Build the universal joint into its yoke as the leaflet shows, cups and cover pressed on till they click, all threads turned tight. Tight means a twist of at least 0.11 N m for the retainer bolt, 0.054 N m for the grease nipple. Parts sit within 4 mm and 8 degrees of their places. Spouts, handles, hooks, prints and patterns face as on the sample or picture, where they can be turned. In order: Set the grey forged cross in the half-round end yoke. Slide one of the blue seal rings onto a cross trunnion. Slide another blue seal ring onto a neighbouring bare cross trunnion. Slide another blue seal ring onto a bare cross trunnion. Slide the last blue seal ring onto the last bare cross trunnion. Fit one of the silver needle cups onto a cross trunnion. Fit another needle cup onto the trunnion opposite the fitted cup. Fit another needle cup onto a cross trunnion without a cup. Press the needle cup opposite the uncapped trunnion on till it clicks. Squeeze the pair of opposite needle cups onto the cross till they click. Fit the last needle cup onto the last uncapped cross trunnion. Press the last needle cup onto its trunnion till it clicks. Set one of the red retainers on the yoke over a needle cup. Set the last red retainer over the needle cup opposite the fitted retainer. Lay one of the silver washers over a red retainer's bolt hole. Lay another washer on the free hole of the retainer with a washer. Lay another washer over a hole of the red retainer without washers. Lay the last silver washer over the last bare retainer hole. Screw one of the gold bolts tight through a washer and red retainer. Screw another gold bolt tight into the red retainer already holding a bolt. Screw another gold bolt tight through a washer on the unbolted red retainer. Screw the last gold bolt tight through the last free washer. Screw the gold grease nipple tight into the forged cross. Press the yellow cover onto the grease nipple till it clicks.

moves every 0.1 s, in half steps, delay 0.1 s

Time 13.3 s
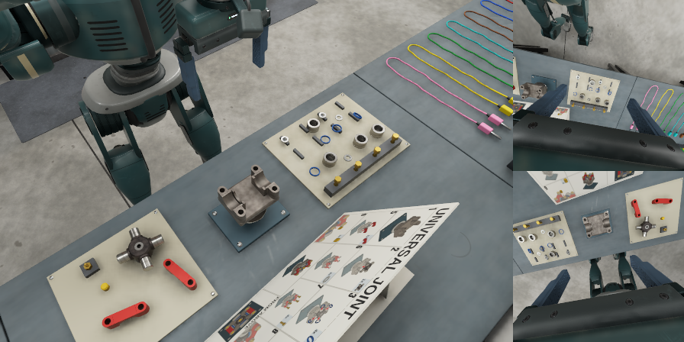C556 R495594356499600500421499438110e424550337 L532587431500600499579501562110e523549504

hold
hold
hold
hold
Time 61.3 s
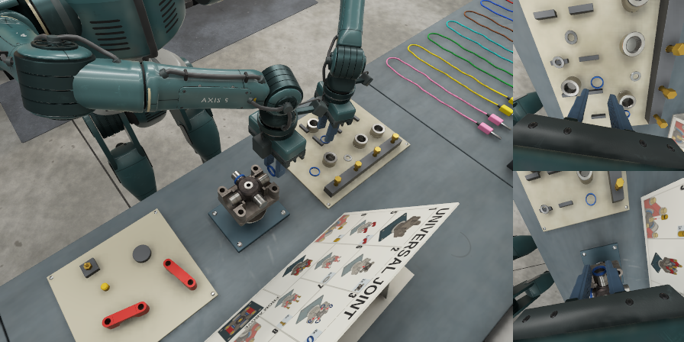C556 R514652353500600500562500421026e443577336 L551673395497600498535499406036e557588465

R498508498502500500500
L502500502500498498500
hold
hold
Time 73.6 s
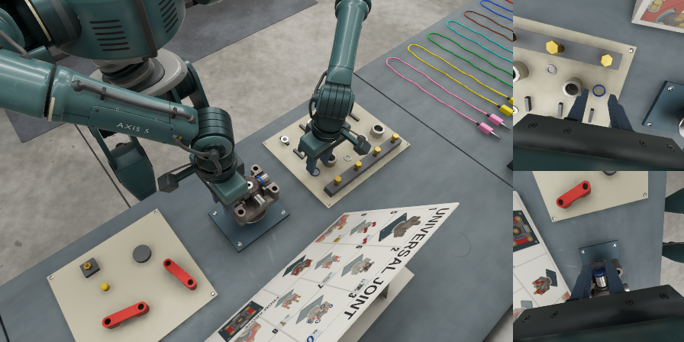C556 R489654333501600501438500578025e422563327 L543674370500600500422500438036e554591439

hold
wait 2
R500500500500498500500 L500504500
L498510500500500502500
R502502500498498502500 L498514500
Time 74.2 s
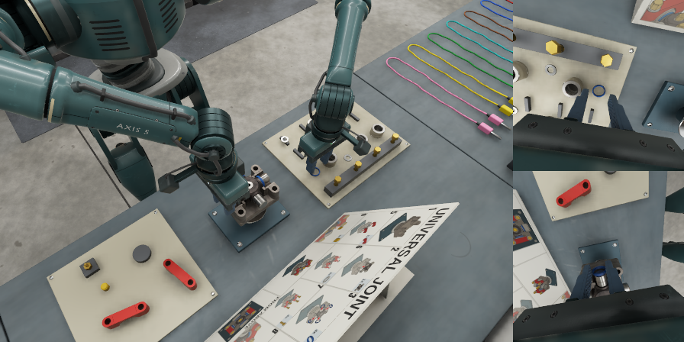C556 R489654333501600501437500578025e423563327 L543675370500600500422500438036e554592439

R502502502 L498512500
R504502504 L498512500
R504502504 L498514500
R506502504 L500514500
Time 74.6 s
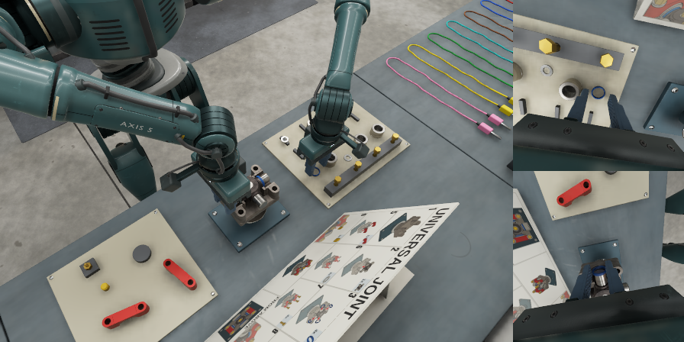C556 R490654334500600500437500577025e424563328 L542678370499600500422499438036e554593438

R506502504 L500512500
R508502504 L500510500
R508502506 L500512500498500500500
R508502506 L500512500
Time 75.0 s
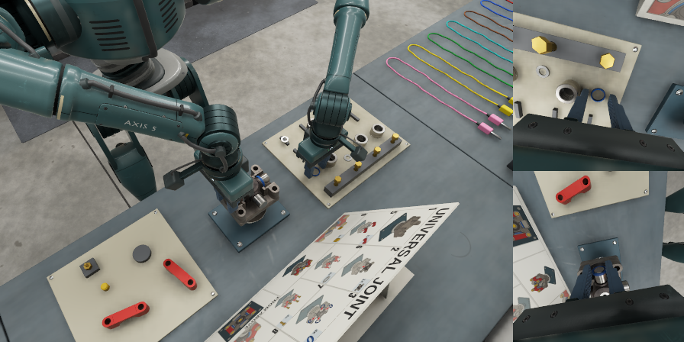C556 R491654335500600500437500577025e425563329 L542680370499600499422499438036e554595438

R510502507 L500508500
R510502507 L500504500
R510502507
R510502507
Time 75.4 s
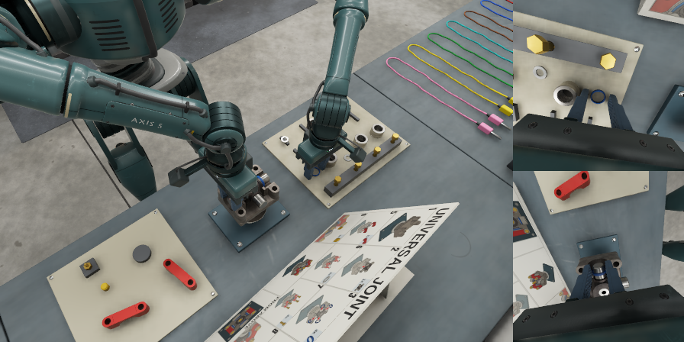C556 R493654336500600500437500577025e427564329 L542681370499600499422499438036e554595438

R510502507
hold
hold
hold
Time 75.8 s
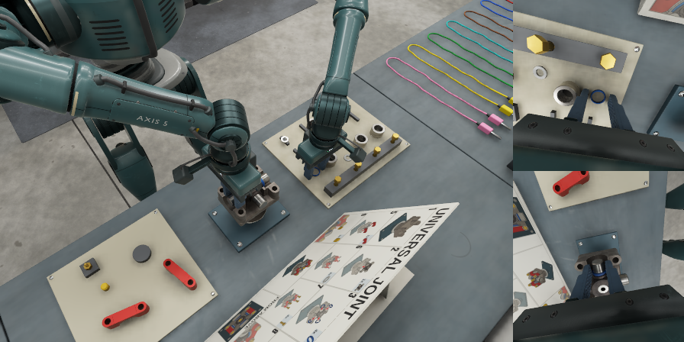C556 R494654337500600500437500577025e428564330 L542681370499600499422499438036e554595438

R500502500500500500510 L500500500500500500486
R500502500500500500508
hold
hold
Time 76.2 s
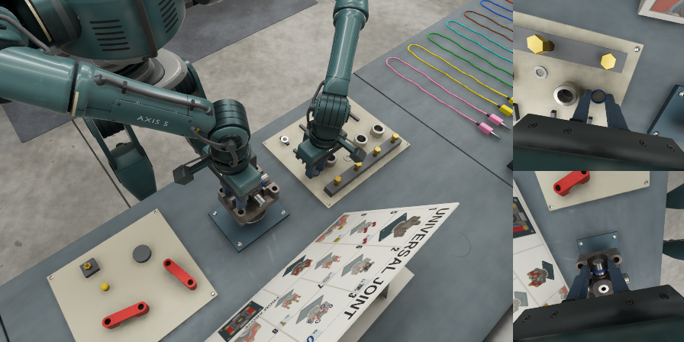C556 R494654337500600500437500577033e428564330 L542681370499600499422499438026e554595438

hold
L500500500500500500496
hold
hold
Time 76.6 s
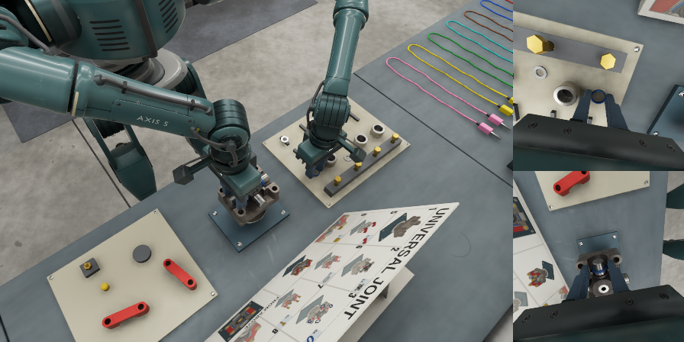C556 R494654337500600500437500577033e428564330 L542681370499600499422499438026e554595438

hold
hold
hold
hold
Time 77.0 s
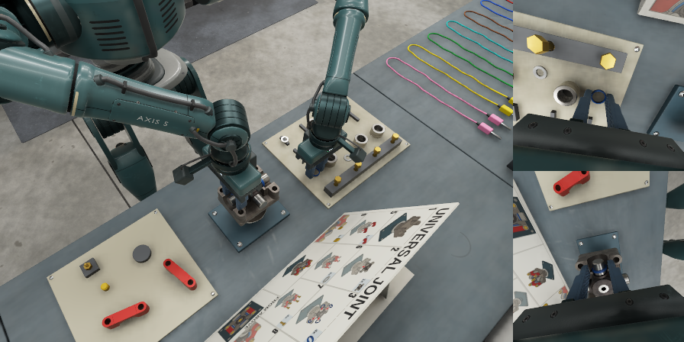C556 R494654337500600500437500577033e428564330 L542681370499600499422499438026e554595438

R498488502 L500488500
R498476502502496498503e490484503 L500472500
R502470502502474492500 L500448500
R506474506505448488500 L498434500498500504500
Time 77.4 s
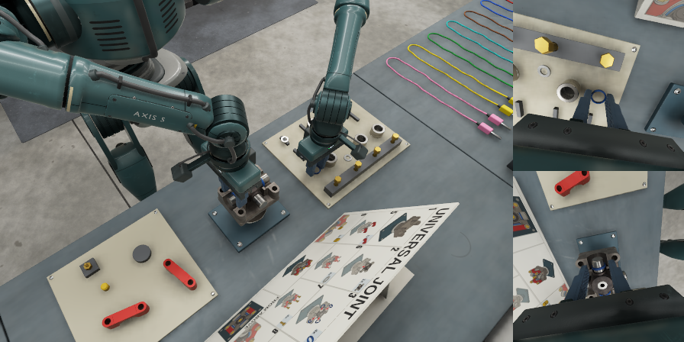C556 R494650337502600501431501573036e425562330 L542676370499600499422499438026e554593439

R507476510507426484500 L481426491491500513500
R509476513505416480500 L459428483482500525500
R509476513503412476500e464520474 L445424477476500531500
R509476515502414474500 L439420474474500534500
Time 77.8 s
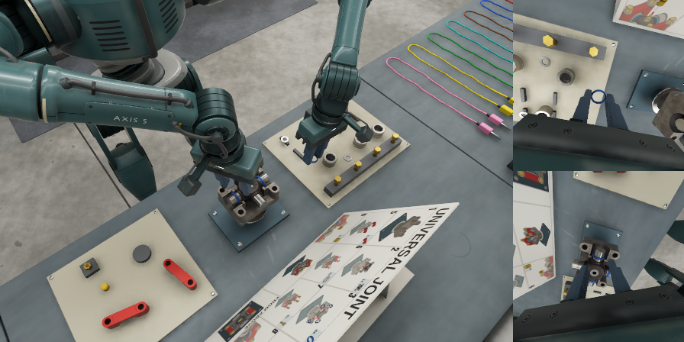C556 R496645340513599509404510525036e418566324 L536660367485598488423481439026e556589446

R511474517498414472500 L436420472474502536500
R511474517496414470500 L434422472474500536500e504500526
R511474517492414467500 L432424472474500534500e503498520
R511476517490416467500 L432424472474500534500
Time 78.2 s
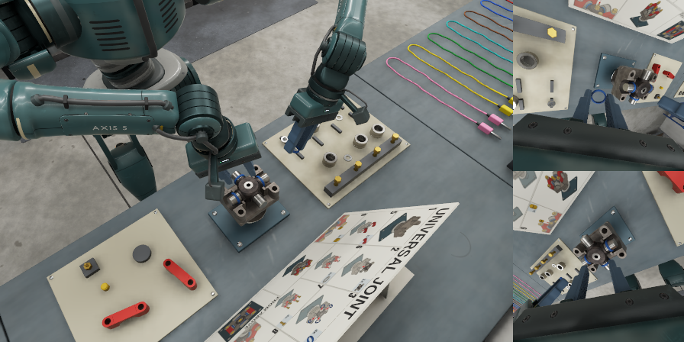C556 R498640343525595519412531465036e411571319 L522643361462587470431451446026e557589451

R511476517486418465500 L435434474476500533500
R511476517484420463500e475526486 L443448478480500527500
R511476519483420459500e479524489 L457466483485500519500
R511476519481422459500e479534487 L471482490491500513500
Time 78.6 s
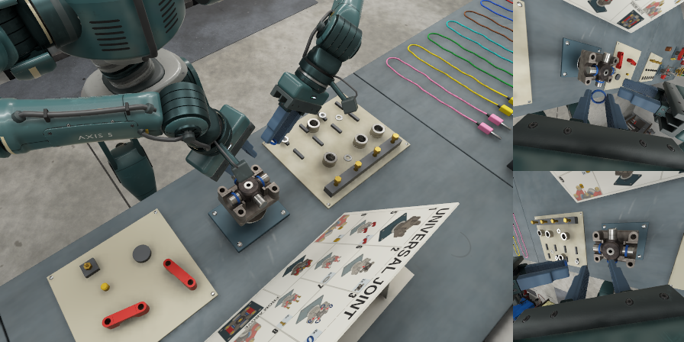C556 R500635347537589528456543421036e407577316 L510632357447573458442432455026e557591453

R511474519477424456500e483534489 L486494495
R511476519475426454500e487532491 L496498498498500502500
R513476519473426452500
R513478521471430452500
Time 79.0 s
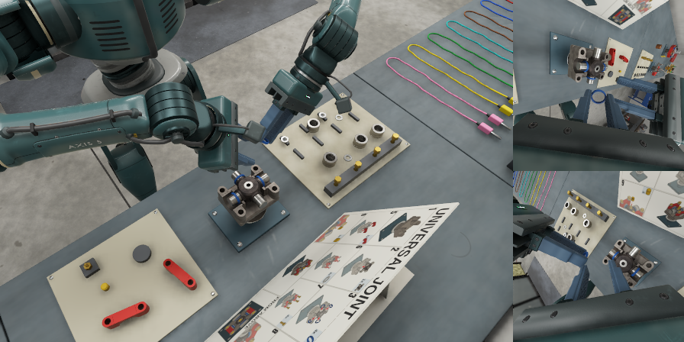C556 R503629351547580537517533407036e403585314 L509631356445571456444429456026e557591453

R511480519471436454500 L500502500
R511484519473446458500
R507490514480460467500
R505494510487474479500
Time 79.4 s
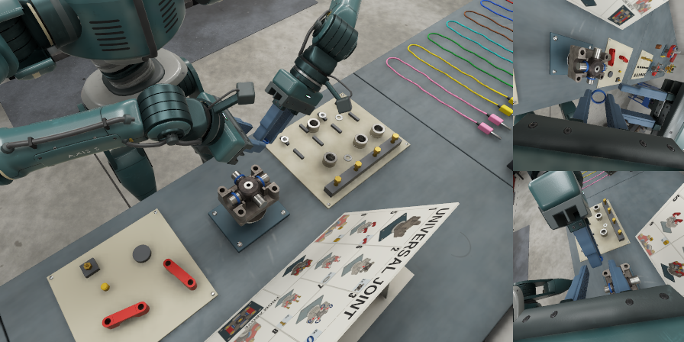C556 R505626355555572543558505418036e402591313 L509631356445571456444429456026e557591453

R502496504493488490500
hold
hold
hold
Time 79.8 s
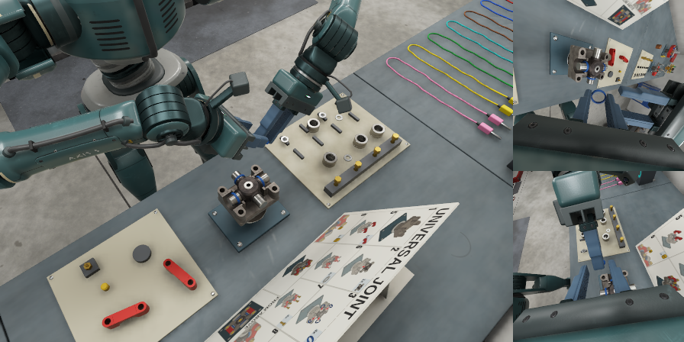C556 R505626356556571544562500422036e401592313 L509631356445571456444429456026e557591453

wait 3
R506508504
R511514509
R517520513e518500503
R517522513
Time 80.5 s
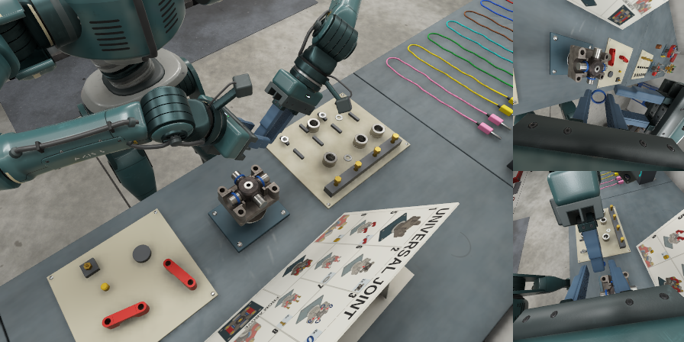C556 R507628357556571544562500422036e404593313 L509631356445571456444429456026e557591453

R517520513
R513518509
R508510506
hold
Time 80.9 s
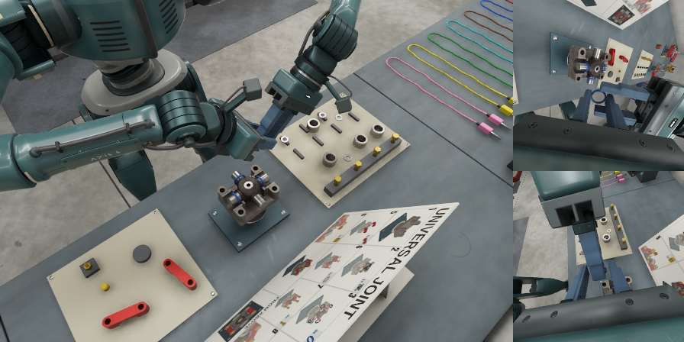C556 R510632359556571544562500422036e407594314 L509631356445571456444429456026e557592453

hold
R500500500500500500486
hold
hold
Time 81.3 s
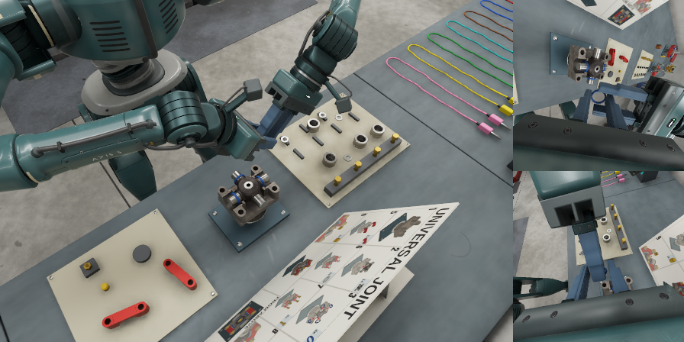C556 R510632359556571544562500421027e407594314 L509631356445571456444429456026e557592453

hold
hold
R500500500500500500495
hold
hold
L500500500500500500510
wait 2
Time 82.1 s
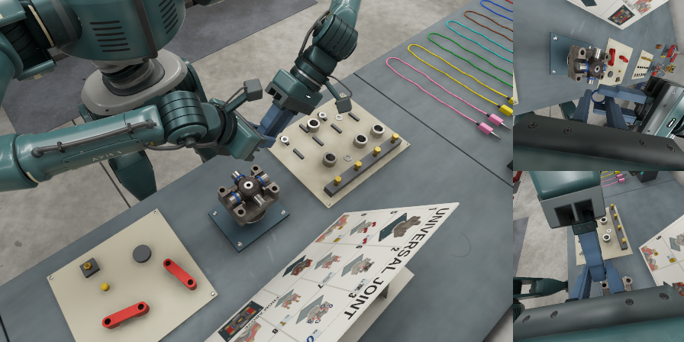C556 R510632359556571544562500422026e407594314 L509631356445571456444429456035e557592453

hold
L504494504
L513484509
L533490520504500494509
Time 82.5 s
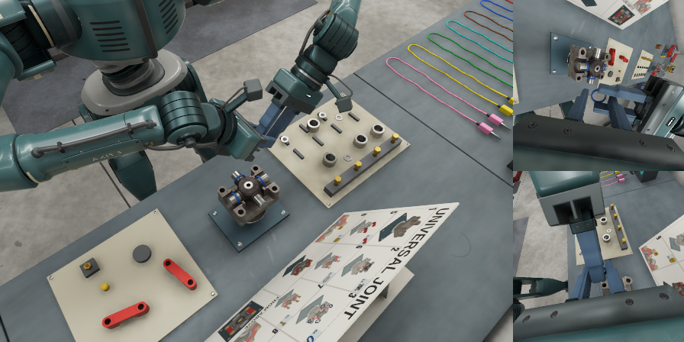C556 R510632359556571544562500422026e407594314 L510630357445571456444429456036e557591454

L556510530513500483500
R500496496502502502500 L572540537522500473500
R501492490503508508500 L580566539524500469500e500488506
R505486478505520520500 L580584539526500466500e498490494
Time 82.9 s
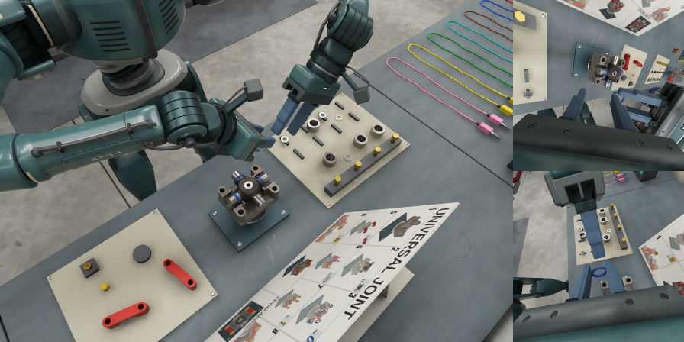C556 R510631358555571543560502420026e407593314 L523637364457584466434445448045e557589457

R508484462508536535500 L580590537528500464500
R511488445511548545500 L578592535528500464500
R514496431511558549500e543446521 L576590535526500466500
R514512429507564551500 L574586535526500466500
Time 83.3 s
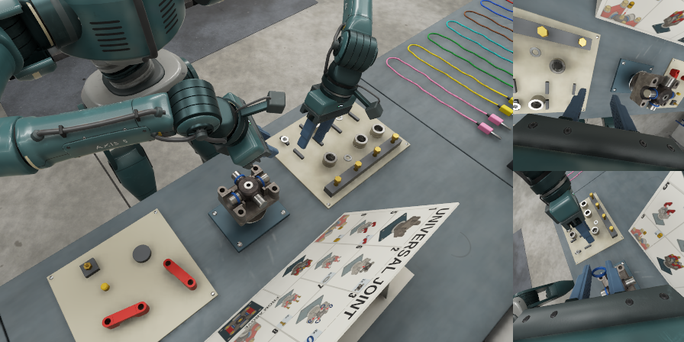C556 R512629348544584533529521407026e414584317 L539656371480597484424474440045e557589454

R512526431503568548500 L570578532524500467500
R506542436501570544500 L559562526520500473500
R501554446497572542500 L541540517513500483500
R497562458494574538500e552488529 L523520509509500491500
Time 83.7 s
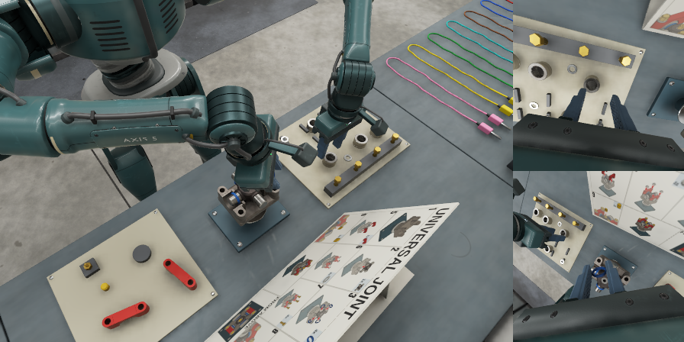C556 R514637335526595516473522406026e424579322 L551669377498600499422497438045e556591449

R494568472490576535500e550494531 L510508507
R491568479488572529500e548498531 L502502502500500498500
R489562489486562525500
R490546495489544515500
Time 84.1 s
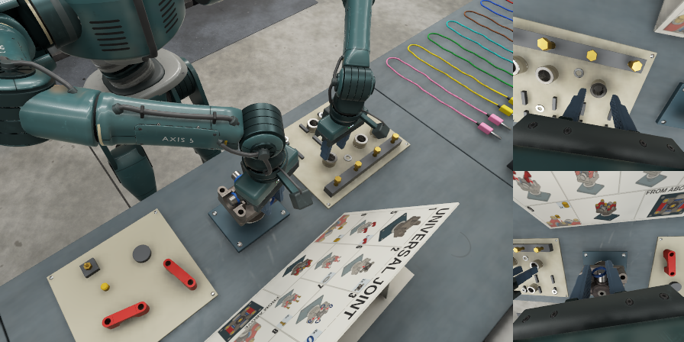C556 R512649330509600500431507428026e432578327 L553670378500600500421500438045e556591449

R492532501494522508500
R496518502
hold
hold
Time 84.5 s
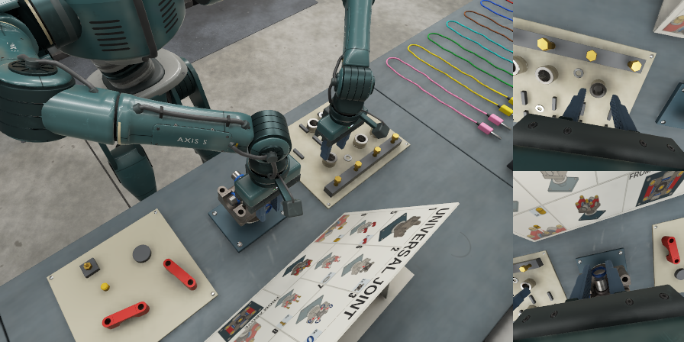C556 R511655330503600495421500438026e436580330 L552670378500600500421500438045e556591449

hold
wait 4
R498500506502500500500
R497500510504498502500
R498500508
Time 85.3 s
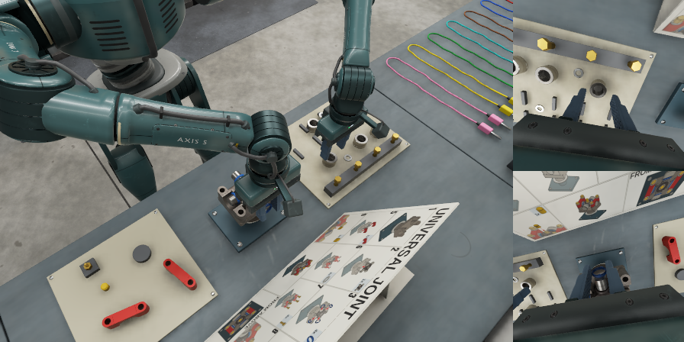C556 R511655331503600496422500438026e436580330 L553670378500600500422500438045e556591449

hold
hold
hold
L500502500
L500506500
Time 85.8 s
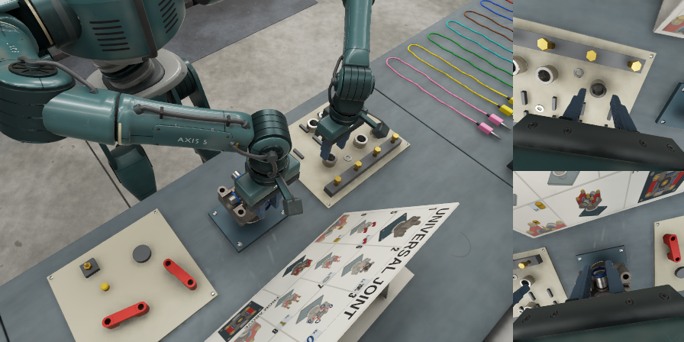C556 R511655331502600497422500437026e436580330 L552670378500600500422500438045e556591449

L500512500
L502512500
L502512500
R498500502 L500512500
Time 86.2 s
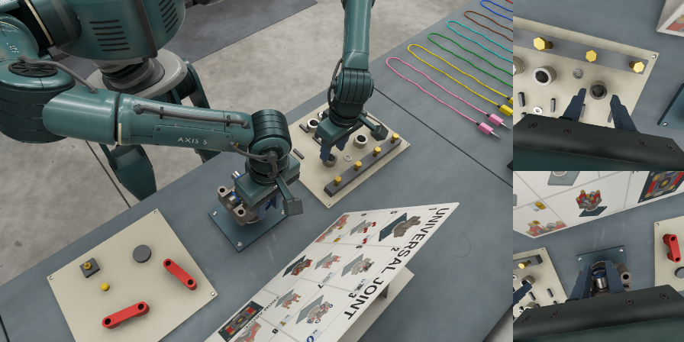C556 R511655331502600497422500437026e436580330 L553672378500600500421500438045e556592448

L500512500
R496500504 L500512500
R496500504 L500512500
R496500504 L500512500
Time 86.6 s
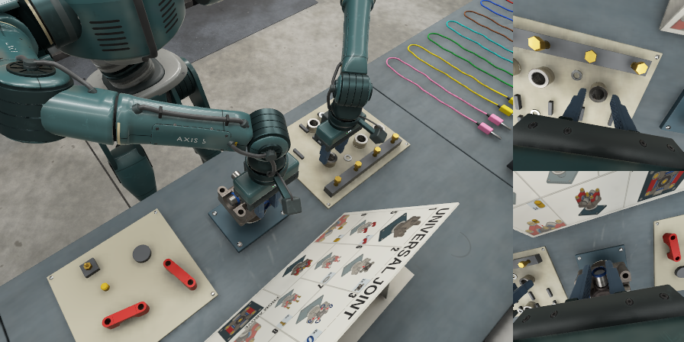C556 R510655332503600497422500437026e436580329 L553675378500600500422500438045e556594448

R498500504 L500512500
R498500506 L500512500
R496500506 L500512500
R496500506 L500512500
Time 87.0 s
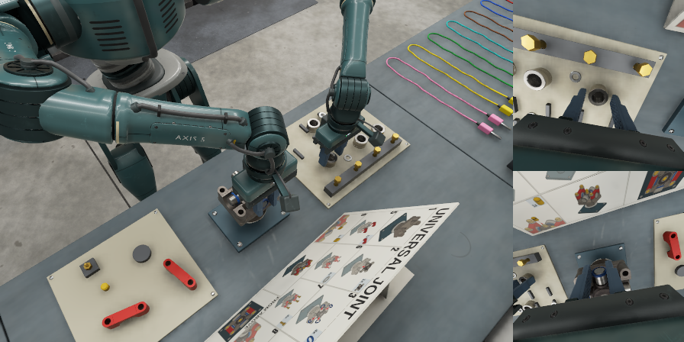C556 R509655333502600497422500437026e436579329 L553677378500600500422500438045e556595448

R496500506 L500512500
R494500508
R493500510
R493500510
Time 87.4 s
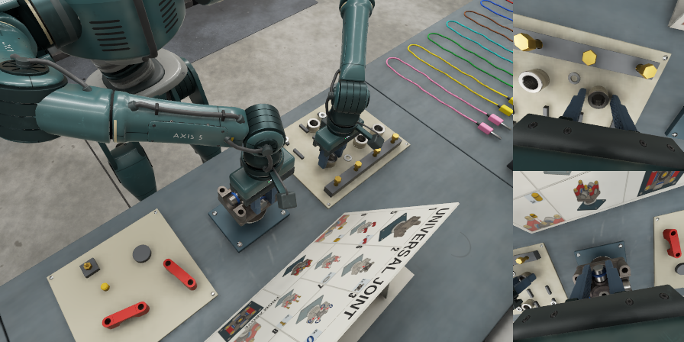C556 R508655334502600497422500437026e435579329 L553679378500600500422500438045e556596447

R493500510
R496500506
hold
R500500500
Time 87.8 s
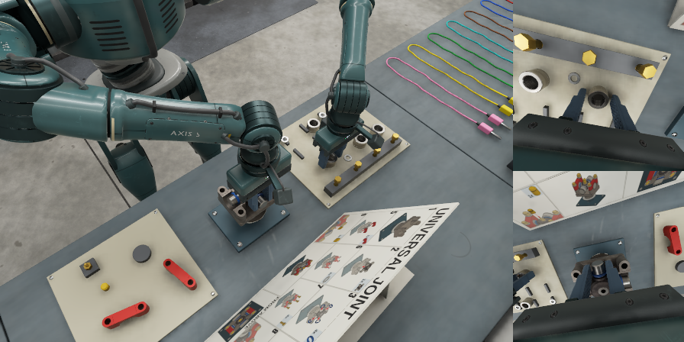C556 R507655336502600497422500437026e434578328 L553679378500600500422500438045e556596447

hold
R500500500500500500510 L500500500500500500484
R500500500500500500508
hold
hold
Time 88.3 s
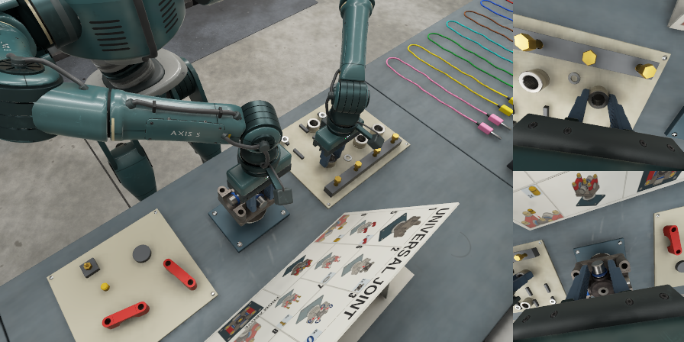C556 R507655336502600497422500437034e434578328 L553679378500600500422500438034e556596447

hold
L500500500500500500494
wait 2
R500486500 L500486500
R500474502500496498510 L500472500
R500464506505476490500e477480491 L500448500
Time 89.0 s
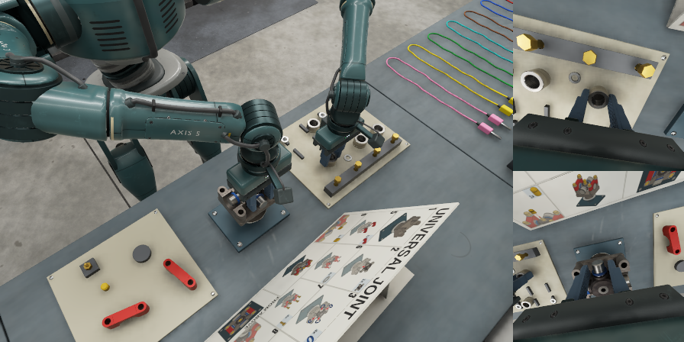C556 R507652336503600497423500437037e433577328 L553676378500600500422500438034e556594448

R497464514511454483500 L494434500498500502500
R497460520514438475500 L473424486489500513500e501470520
R497458524512430469500 L446426473482500525500
R496456526508428464500 L428426463478500531500
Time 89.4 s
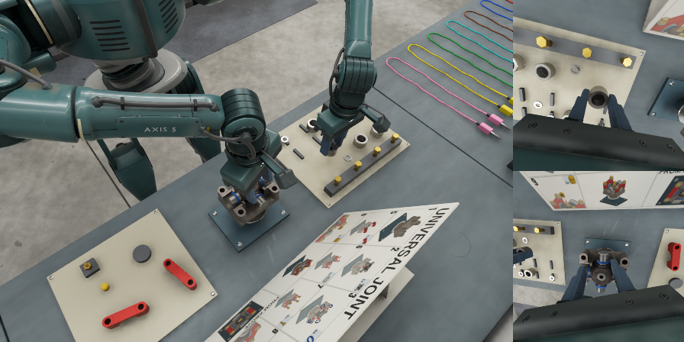C556 R507644340518598510455517412044e423577322 L547662375491599493422489438034e557589452

R494456528506428460500 L420426461476500535500
R494458530503428458500e440522472 L418426459474500534500
R492456530499430456500 L416426459472500534500
R492456530495434454500 L414428459472500536500
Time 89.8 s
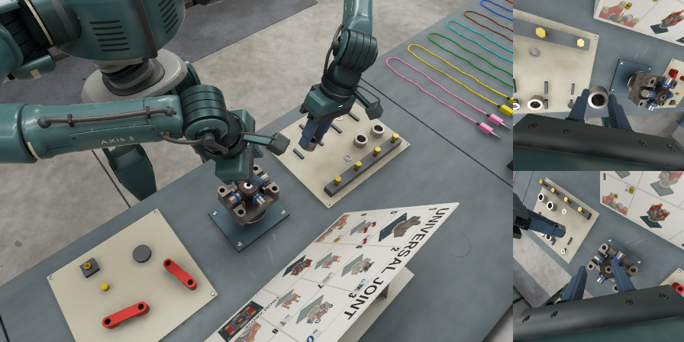C556 R505635346537589527510525404044e411581316 L531646366468592475428460444034e557589454

R492458530493438451500 L414430459474500536500
R492462530491442451500 L418440461476500533500
R490468529489450453500 L424450463478500529500
R493480524490466465500 L441468474485500521500e499502488
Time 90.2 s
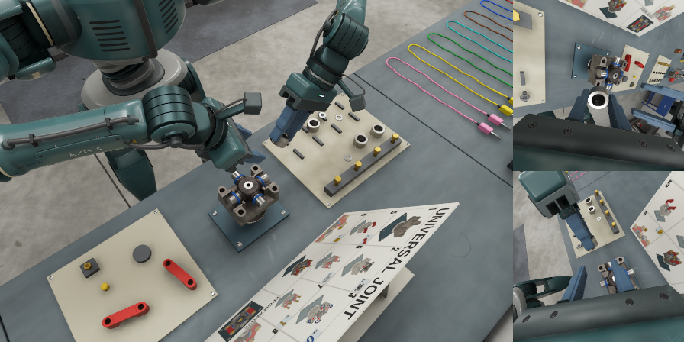C556 R503627352552575541554508416044e401590313 L514633358449576460440435453034e557591454

R495488516493480478500 L463482484491500513500e499498490
R498496508497490490500 L485492491496500506500e500500498
L496498498498500502500
hold
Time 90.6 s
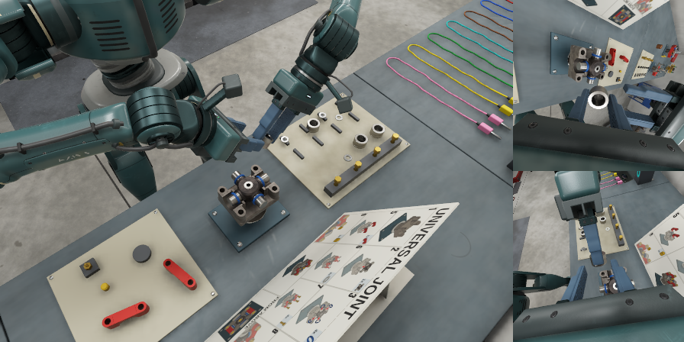C556 R503625354556571544562499422044e399592312 L509631356444571457444430456034e557591453

hold
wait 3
R506506504
R513514509
R517522513e522498503
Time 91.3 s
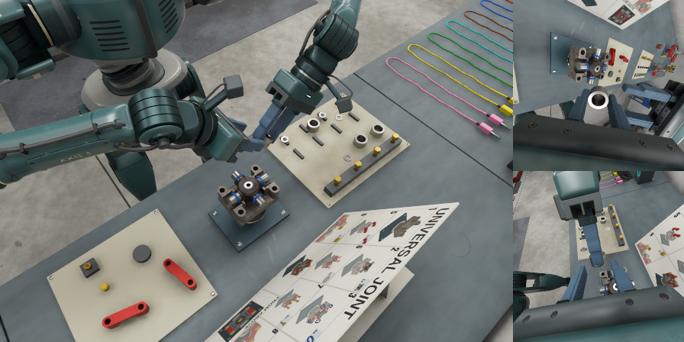C556 R504627355556571544562500422044e400593313 L509631356445571457444430456034e557591453

R519524515
R517522515
R515520513
R510512507
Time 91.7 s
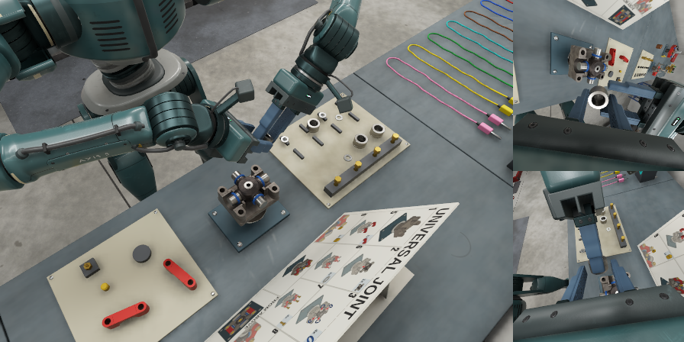C556 R507631358556571544562500422044e404593313 L509631356445571457444430456034e557591453

hold
hold
R500500500500500502485
hold
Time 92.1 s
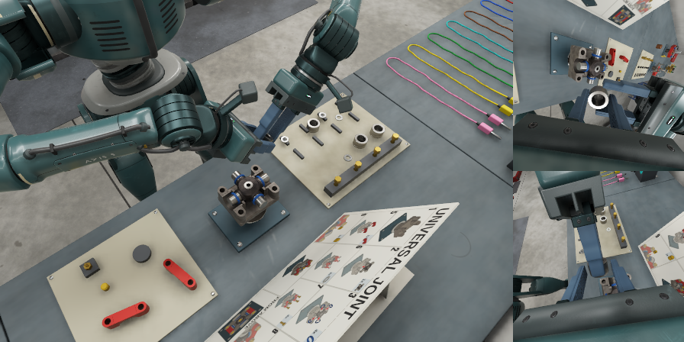C556 R508632358555571544562500422038e405593313 L509631356445571457444430456034e557591453

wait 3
R500498500500500498494
hold
hold
R500500500500500500500 L500502500500500500511
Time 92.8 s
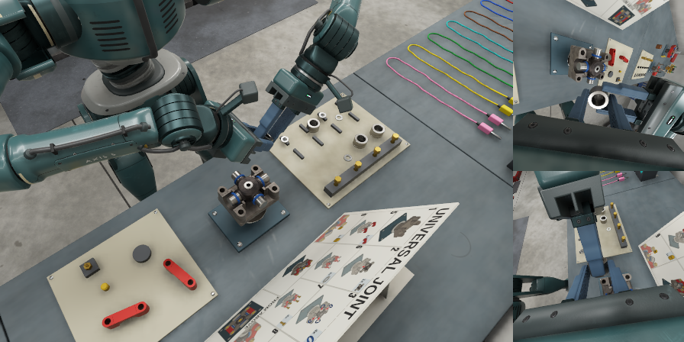C556 R508632358555571544562500422034e405593313 L509631356445571456444430456034e557591453

hold
hold
hold
L500498500
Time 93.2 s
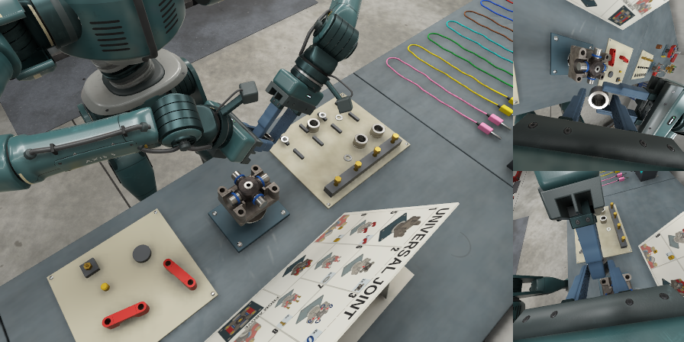C556 R508632358555571544562500422034e405593313 L509631356445571456444430456045e557591453

L502496502
L508490504
L513482511
R498498498 L521480517
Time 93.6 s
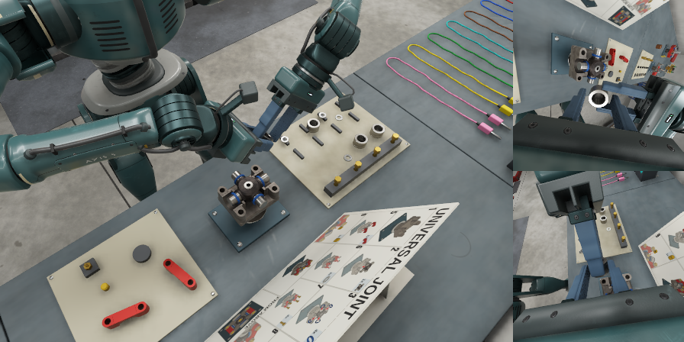C556 R508632358555571544562500422034e405593313 L510629357445571456444430456045e557591454

R494490494498500504500 L534494536506500492500
R487482485493500510500 L547518557515500483500
R472472468487500517500 L552544571520500475500
R455466451480500525500 L553562577522500471500
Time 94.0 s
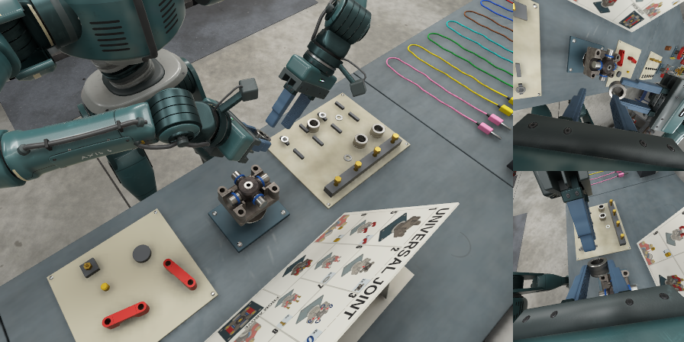C556 R505629355550576540562500422034e404590313 L519632368453580463437440451045e557589462

R440472432476500531500e482444505 L553574577524502471500
R433490422474500534500 L553576575524502471500
R435526424474500536500 L551578575522500471500
R446560433472500536500 L552580573522500469500
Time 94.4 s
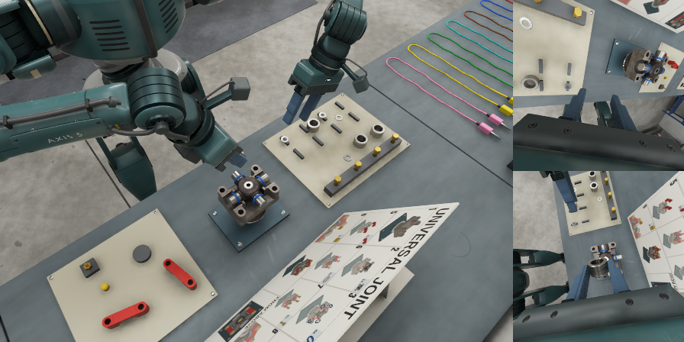C556 R492627340531592525562500422034e401581314 L530648384470593477427462443045e557591470

R465588452472500536500 L552580573522500469500e497506524
R482600469472500536500 L550576573524500471500
R495596486474500532500e565504514 L548568571522500473500
R500580494478500527500 L544560563518500475500
